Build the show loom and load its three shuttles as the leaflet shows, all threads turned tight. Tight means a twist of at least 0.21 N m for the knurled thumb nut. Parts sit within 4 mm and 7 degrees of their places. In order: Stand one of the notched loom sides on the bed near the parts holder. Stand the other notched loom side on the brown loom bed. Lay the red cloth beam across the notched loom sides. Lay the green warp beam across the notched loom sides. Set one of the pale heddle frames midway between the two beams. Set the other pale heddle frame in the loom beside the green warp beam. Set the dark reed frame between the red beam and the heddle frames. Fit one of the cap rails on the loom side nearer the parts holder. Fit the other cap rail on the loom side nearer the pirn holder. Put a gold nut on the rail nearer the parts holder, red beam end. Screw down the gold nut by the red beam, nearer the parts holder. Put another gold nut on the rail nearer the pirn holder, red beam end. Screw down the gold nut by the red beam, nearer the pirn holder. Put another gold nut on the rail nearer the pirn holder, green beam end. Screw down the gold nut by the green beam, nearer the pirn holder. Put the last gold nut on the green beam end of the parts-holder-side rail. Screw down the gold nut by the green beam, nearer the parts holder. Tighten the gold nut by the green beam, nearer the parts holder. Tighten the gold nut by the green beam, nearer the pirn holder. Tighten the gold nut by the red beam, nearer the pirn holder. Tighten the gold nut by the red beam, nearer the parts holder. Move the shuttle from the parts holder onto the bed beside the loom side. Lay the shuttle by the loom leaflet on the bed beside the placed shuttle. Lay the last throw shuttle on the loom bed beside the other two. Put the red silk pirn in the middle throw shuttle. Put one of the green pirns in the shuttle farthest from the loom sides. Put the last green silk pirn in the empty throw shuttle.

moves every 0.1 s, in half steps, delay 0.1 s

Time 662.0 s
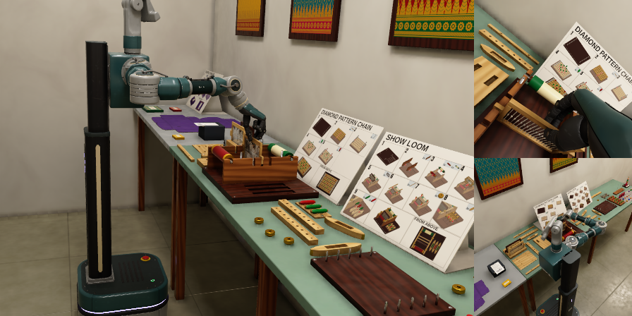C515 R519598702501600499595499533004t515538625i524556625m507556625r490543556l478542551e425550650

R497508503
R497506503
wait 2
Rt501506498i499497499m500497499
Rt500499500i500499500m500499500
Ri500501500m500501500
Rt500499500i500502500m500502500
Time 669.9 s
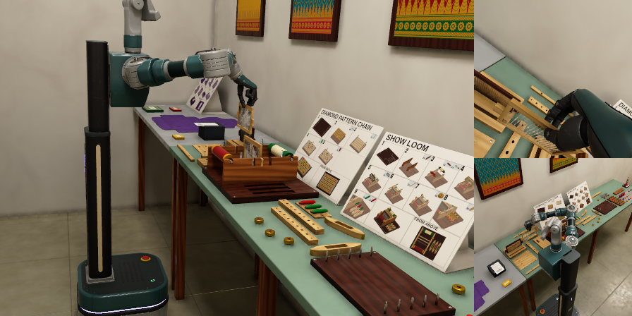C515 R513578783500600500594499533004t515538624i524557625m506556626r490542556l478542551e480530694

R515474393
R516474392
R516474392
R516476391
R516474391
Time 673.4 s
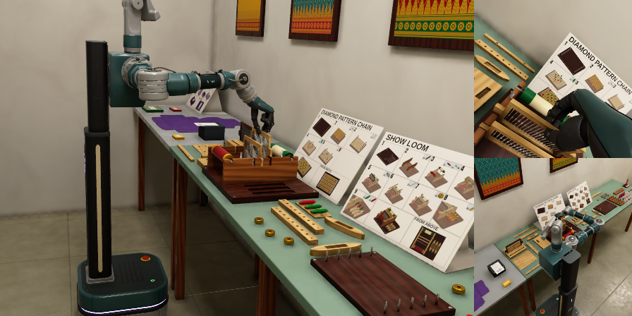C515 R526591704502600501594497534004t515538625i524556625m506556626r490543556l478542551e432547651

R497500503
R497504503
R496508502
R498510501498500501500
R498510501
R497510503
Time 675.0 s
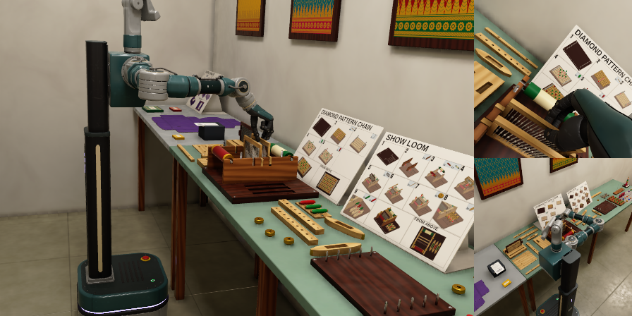C515 R526599704502600501594498534004t515538625i524556625m506556626r490543556l478542551e432547652

R497506503
hold
hold
hold
Rt501508497i500496498m500496498
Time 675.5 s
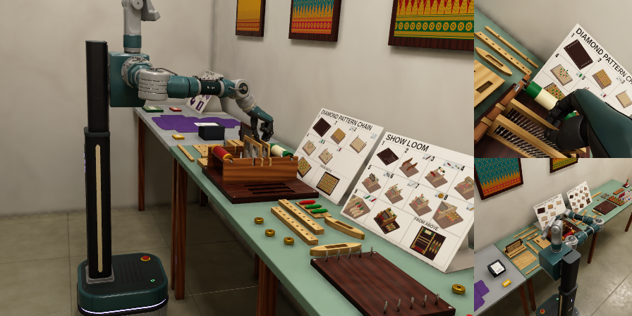C515 R526600705502600501594498534004t514537625i523556625m506556625r490543556l478542551e433547652

Rt500503499i500499499m500499499
Rt500499500i500501500m500501500
Rt500499500i499501500m500501500
Rt500498500i500502500m500502500
Rt500498500i500503500m500503500
R498498501t500497500i500503500m500503500
Rr500499502l500499501
Ri500500501r500498506l501498505
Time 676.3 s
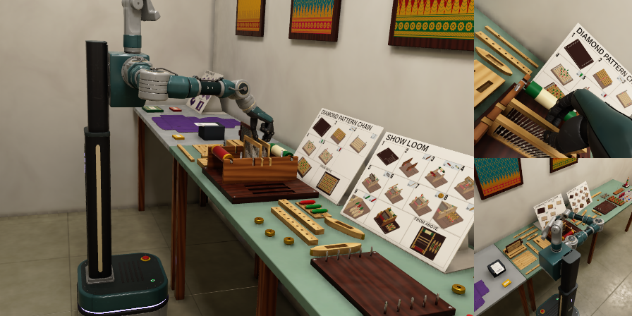C515 R526600705502600501594498534012t514534625i523560625m506560626r490543556l478542551e433547652

Rt501500500r500499504l500498504
R496494502i501499500r500497504l501498504
R496482502r500498504l501498503
R498466505l501499503
R496458526
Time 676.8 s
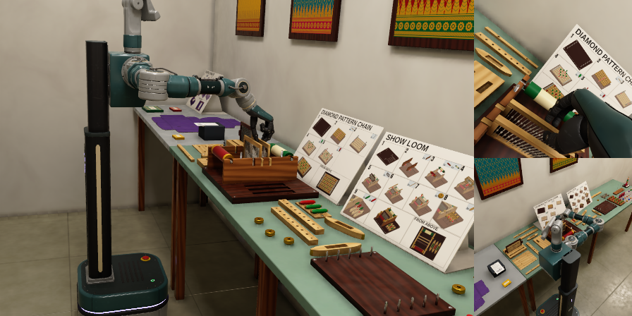C515 R526598704502600501594498534012t515533625i524560625m506561626r490539563l479538557e432547652

R494460551r500500502
R492476582l500500501
R491494604
R489504616r500501501l500501501
R489506616
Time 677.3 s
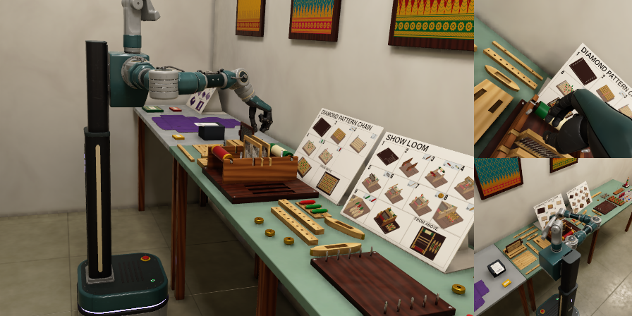C515 R525592722502600500594498534012t515533625i524560625m506561626r490539565l479538559e440546654

R489506616
R489506616
R489504616500502500500
R488506617
R488506617
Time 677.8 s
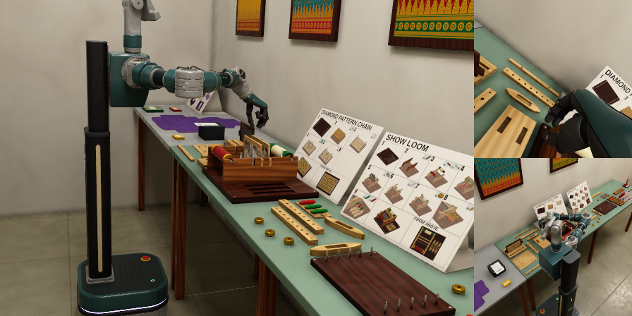C515 R523594752502600500594498534012t515533625i524560625m506561626r490540566l479539559e460546666

R489506614
R489506614498500501500
R489506616
R489504616
R489504614
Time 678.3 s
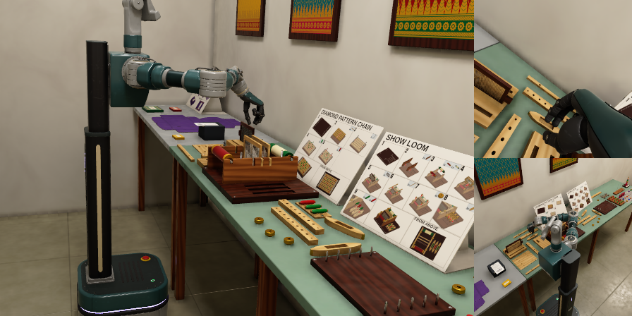C515 R520596781501600499594499533012t515533625i524560625m506561626r490540566l479539559e479547688

R489506614
R489506614501500502500
R489506616
R490506613
R490506607
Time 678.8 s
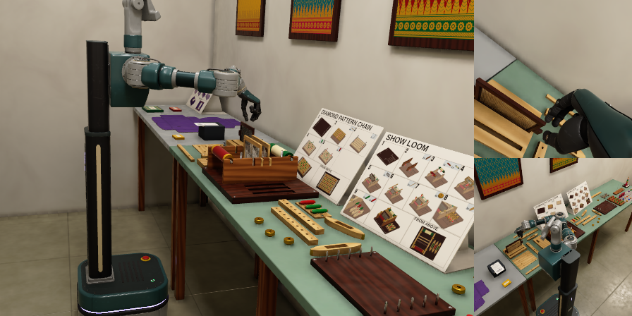C515 R518598811500600500594500533012t515533625i524560625m506561626r490540566l479539559e489550716

R489506594
R491512565
R496518537
R499514513
hold
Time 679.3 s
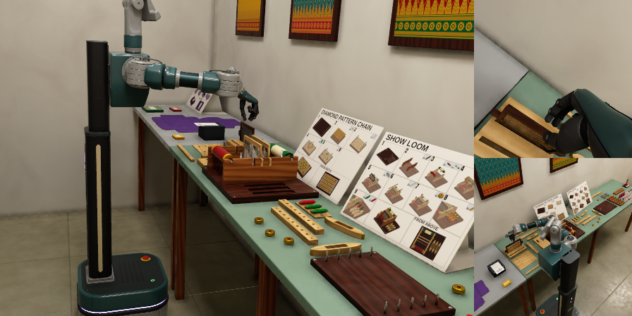C515 R517601828500600500594500533012t515533625i524560625m506561626r490540566l479539559e491552735

hold
R496508500t500498500i500502500m500501500
R496516500500502500500i500503500m500502500
R497526497
R497528499
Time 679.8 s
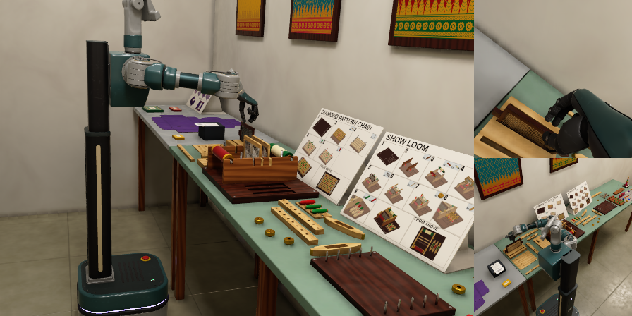C515 R517603828500600500594500533016t515532625i524562625m506562626r490540566l479539559e491554736

R497528499
R496520502
R496512502
hold
hold
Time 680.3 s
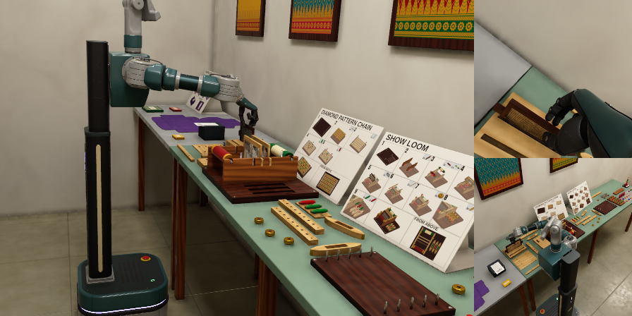C515 R517609828500600500595500533017t515531625i524563625m506563626r490540566l479539559e490557736

hold
Rt500507500i500495500m500495500
hold
Rt500507500i500495500m500494500
Rt500507500i500494500m500494500
Rt500502499i500494500m500499499
Rt501507498i499498499m500498498
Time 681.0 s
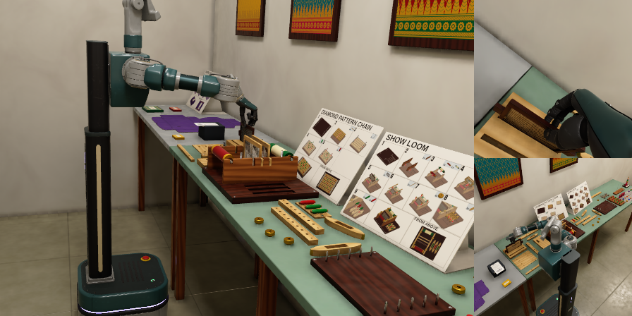C515 R517609828500600500595500533005t515537626i524557626m506557626r490540566l479539559e490557736

Rt501512496i498498498m500496498r500500498l500500499
Rt501515495i498497498m500495498r500500497l501500497
R498490501i499495498r500500497
R498474501t501512496i499494498r500500497l501501497
R497450499m499494497r500500497
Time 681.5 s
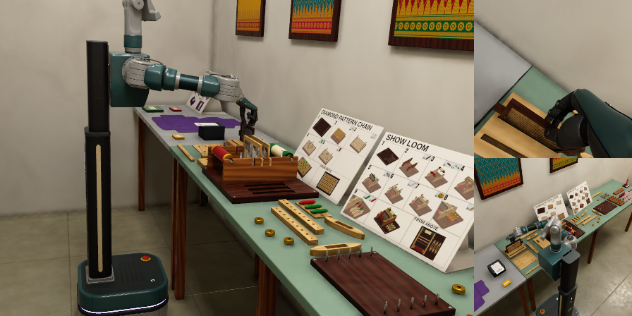C515 R517609828500600500595500533004t515539625i524558626m506558626r490540563l479539557e490557736

R497430497r500500497l500500498e504460498
R495416485r500500497l500500498
R496412465
R495424439r500501497l500501498
R495440419
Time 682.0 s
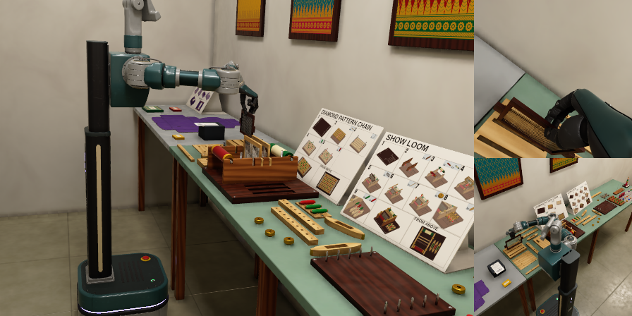C515 R516591824500600500594500533004t515539625i524558626m506557625r490540559l479540554e491548732

R493456405e490482411
R492464397r499501499l500501499e482484399
R491468395e475484397
R491470395
R492470397m500495498r500501499l500500499
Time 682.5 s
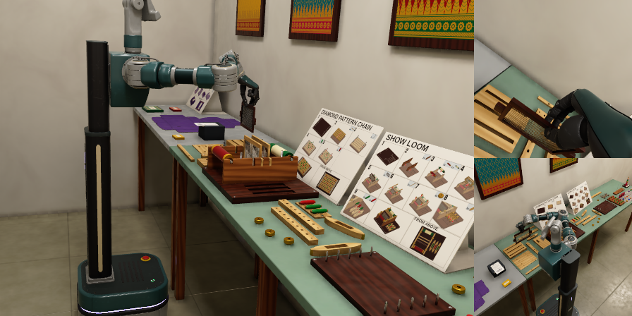C515 R515580800500600500595500533004t515539625i524558626m506557625r490542557l478542552e488543708

R492470397
R493468394
R493468394
R491470395
R492470397
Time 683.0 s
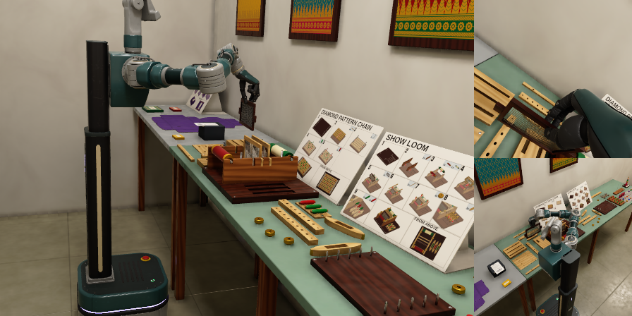C515 R514572772500600500595500533004t515539625i524558626m506557626r490542556l478542551e476542684

R491470395e424494420
R493468394
R491468395
R494468396
R494470396
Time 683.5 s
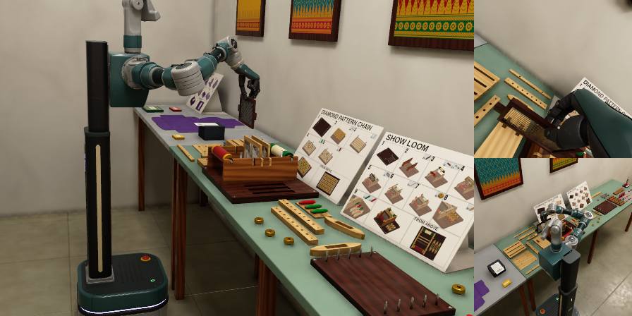C515 R513565745500600500595500533004t515539625i524558626m506557626r490542556l478542551e457542664

R493470394
R491472395
R492478397
R493494403
R493516409
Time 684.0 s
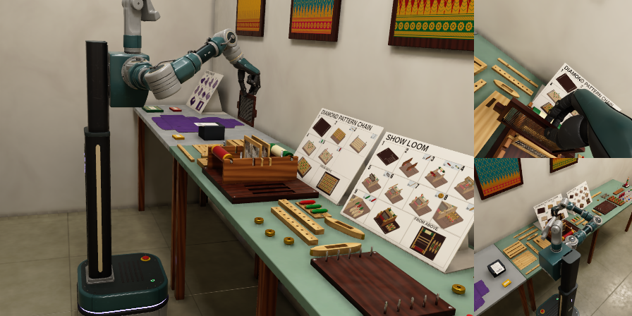C515 R512558717500600500594500533004t515539625i524558626m506557626r490542556l478542551e438544654

R494538426
R494556446
R495568467
R497572484
R498562494e475506493
